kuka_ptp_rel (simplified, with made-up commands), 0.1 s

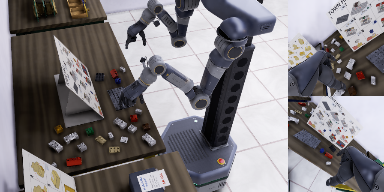R joints 87 18 -73 140 24 -105 5, 347 -250 184, 0 0 -100, 100 0 0, 61, tips 15 -5 124, 15 98 125, 6 44 74, -10 41 66, -22 39 60. L joints -5 24 -4 109 -4 -96 8, 501 149 160, 0 0 -100, -100 0 0, 59, tips 15 5 124, 15 -94 125, 6 -44 74, -10 -40 67, -21 -39 60. Torso joints 571. Base. Camera 822 1189 1243, -25 -68 -69, -94 33 1

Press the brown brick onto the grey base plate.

R: GRIP(45.8)
R: SET_thumb({thumb_x 0.0, thumb_y 5.4, thumb_z -0.2})
R: SET_index({index_x -0.5, index_y -6.6, index_z -0.3})
L: PTP_REL {A1 0.15, A2 -0.94, A3 0.07, A4 0.36, A5 0.05, A6 0.60, A7 -0.16}
L: GRIP(43.6)
L: SET_thumb({thumb_x 0.0, thumb_y -5.4, thumb_z -0.2})
L: SET_index({index_x 0.0, index_y 7.5, index_z 0.4})
